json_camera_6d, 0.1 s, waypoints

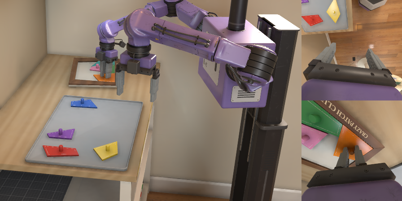R -206 -119 2246, -8 92 38, 79 29 -54, 22. L -42 -21 1446, -5 90 42, 94 19 -29, 94. Camera 1685, 5 -91 -42
{"right": {"position": [-0.206, -0.119, 2.246], "rotation": [0.611, -0.255, 0.750, 0.788, 0.290, -0.543], "gripper": 0.022}, "left": {"position": [-0.042, -0.021, 1.446], "rotation": [0.341, -0.380, 0.860, 0.939, 0.190, -0.288], "gripper": 0.094}}

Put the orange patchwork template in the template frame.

{"right": {"position": [-0.206, -0.121, 2.245], "rotation": [0.606, -0.261, 0.752, 0.792, 0.290, -0.537], "gripper": 0.032}, "left": {"position": [-0.042, -0.021, 1.446], "rotation": [0.341, -0.381, 0.860, 0.939, 0.190, -0.288], "gripper": 0.094}}
